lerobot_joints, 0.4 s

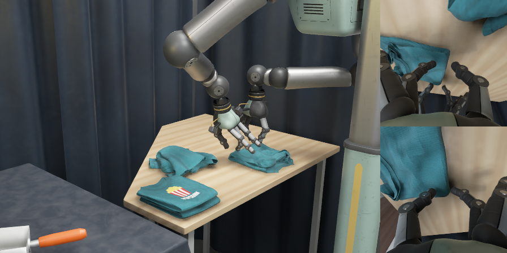R joints -10 6 -30 103 11 -92 30, 352 -83 809, -1 0 -100, 99 -17 -1, 30, tips 0 -25 145, 23 102 129, 0 23 147, -23 103 129. L joints 44 33 -86 96 -55 -25 -42, 362 48 808, -6 -31 -95, 100 1 -7, 30, tips 0 25 145, 23 -103 129, 0 -23 147, -23 -101 131. Torso joints 894. Base. Camera -560 1345 1353, 63 -73 -29, -76 -66 1
{"right_j1.pos": -10.0, "right_j2.pos": 5.7, "right_j3.pos": -30.0, "right_j4.pos": 103.4, "right_j5.pos": 10.5, "right_j6.pos": -92.3, "right_j7.pos": 29.6, "right_grip.pos": 24, "right_thumb_x.pos": 0.0, "right_thumb_y.pos": -24.8, "right_thumb_z.pos": 144.8, "right_index_x.pos": 23.0, "right_index_y.pos": 102.4, "right_index_z.pos": 129.5, "right_middle_x.pos": 0.0, "right_middle_y.pos": 22.9, "right_middle_z.pos": 146.6, "right_ring_x.pos": -23.0, "right_ring_y.pos": 102.6, "right_ring_z.pos": 129.2, "left_j1.pos": 43.7, "left_j2.pos": 33.2, "left_j3.pos": -86.5, "left_j4.pos": 96.4, "left_j5.pos": -54.6, "left_j6.pos": -25.5, "left_j7.pos": -42.1, "left_grip.pos": 24, "left_thumb_x.pos": 0.0, "left_thumb_y.pos": 24.9, "left_thumb_z.pos": 145.0, "left_index_x.pos": 23.0, "left_index_y.pos": -102.6, "left_index_z.pos": 128.9, "left_middle_x.pos": 0.0, "left_middle_y.pos": -23.0, "left_middle_z.pos": 146.8, "left_ring_x.pos": -23.0, "left_ring_y.pos": -100.5, "left_ring_z.pos": 131.1, "t1.pos": 893.7, "forward.pos": 0.0, "left.pos": 0.0, "turn_left.pos": 0.0}

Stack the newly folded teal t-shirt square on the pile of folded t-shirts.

{"right_j1.pos": -9.3, "right_j2.pos": 2.0, "right_j3.pos": -25.7, "right_j4.pos": 97.0, "right_j5.pos": 8.5, "right_j6.pos": -90.6, "right_j7.pos": 25.1, "right_grip.pos": 24, "right_thumb_x.pos": 0.0, "right_thumb_y.pos": -24.7, "right_thumb_z.pos": 144.9, "right_index_x.pos": 23.0, "right_index_y.pos": 102.7, "right_index_z.pos": 129.3, "right_middle_x.pos": 0.0, "right_middle_y.pos": 22.7, "right_middle_z.pos": 146.7, "right_ring_x.pos": -23.0, "right_ring_y.pos": 102.7, "right_ring_z.pos": 129.4, "left_j1.pos": 43.8, "left_j2.pos": 29.7, "left_j3.pos": -87.6, "left_j4.pos": 88.2, "left_j5.pos": -54.9, "left_j6.pos": -21.1, "left_j7.pos": -47.1, "left_grip.pos": 24, "left_thumb_x.pos": 0.0, "left_thumb_y.pos": 24.7, "left_thumb_z.pos": 145.3, "left_index_x.pos": 23.0, "left_index_y.pos": -102.6, "left_index_z.pos": 128.8, "left_middle_x.pos": 0.0, "left_middle_y.pos": -23.4, "left_middle_z.pos": 146.7, "left_ring_x.pos": -23.0, "left_ring_y.pos": -103.3, "left_ring_z.pos": 128.4, "t1.pos": 893.7, "forward.pos": 0.0, "left.pos": -0.1, "turn_left.pos": 0.0}
